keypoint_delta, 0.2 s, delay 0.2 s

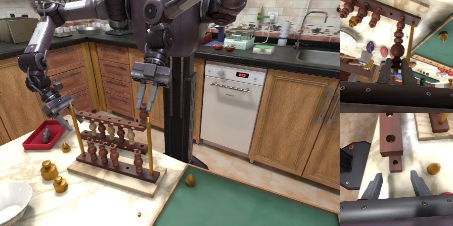R -387 453 731, 60 77 -22, -35 0 -94, 55. L -75 277 539, -22 76 -61, 97 14 -18, 18. Base. Camera 512, 0 48 87, 100 1 0

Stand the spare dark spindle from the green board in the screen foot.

R500500500500500500500500500 L452557488472468476510478475 B500500500
